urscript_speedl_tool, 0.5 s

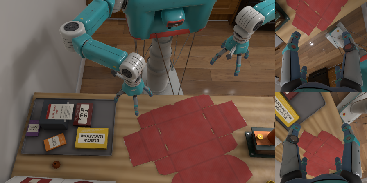R -19 883 503, 0 100 1, 98 0 19, 126, tips 0 -73 123, 72 0 123, 0 72 123, -72 0 123. L 373 803 635, 0 100 0, -98 0 -19, 126, tips 0 73 123, 73 0 123, 0 -73 123, -73 0 123. Base. Camera 1899, 0 86 51, 100 0 0

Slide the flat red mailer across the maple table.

speedl(in_tool([0.007, -0.004, -0.002, 0.00, 0.00, 0.00]), a=5) # right
rq_move(0) # right
set_thumb([0.000, 0.000, 0.000]) # right
set_index([0.000, 0.000, 0.000]) # right
set_middle([0.000, 0.000, 0.000]) # right
set_ring([0.000, 0.000, 0.000]) # right
speedl(in_tool([-0.003, 0.002, -0.002, 0.00, 0.00, 0.00]), a=5) # left
rq_move(0) # left
set_thumb([0.000, 0.000, 0.000]) # left
set_index([0.000, 0.000, 0.000]) # left
set_middle([0.000, 0.000, 0.000]) # left
set_ring([0.000, 0.000, 0.000]) # left
set_base([0.066, 0.000, -0.034])
